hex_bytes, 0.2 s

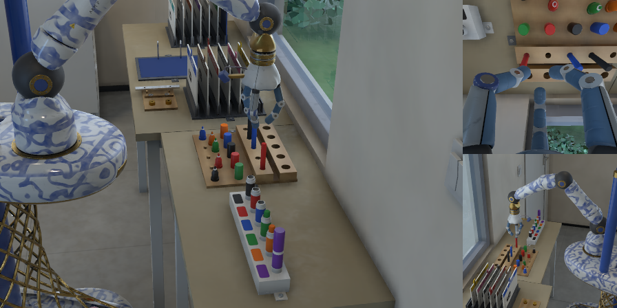R 85 721 1451, -1 100 0, 34 1 94, 30, tips 0 -23 147, 20 11 147, -20 12 147. Base. Camera 867, 1 49 87, 100 -3 0

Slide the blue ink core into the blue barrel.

8CAA01820800800800CA2800800800800800800800800800800800800
